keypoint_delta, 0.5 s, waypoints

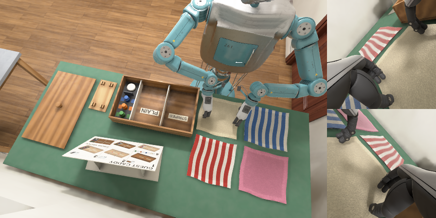R 214 1034 398, 0 100 -2, -11 -2 -99, 40, tips 15 19 124, 21 74 125, 4 74 125. L 391 1035 346, -1 100 -3, 44 3 90, 39, tips 15 -20 124, 21 -74 125, 4 -74 125. Base. Camera 1063, -4 93 37, 100 4 0

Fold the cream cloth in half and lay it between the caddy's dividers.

R500511500499499496500499504t500500500i500500500m500499500 L500510500502500505498500497t500500500i500500500m500501500 B500500500
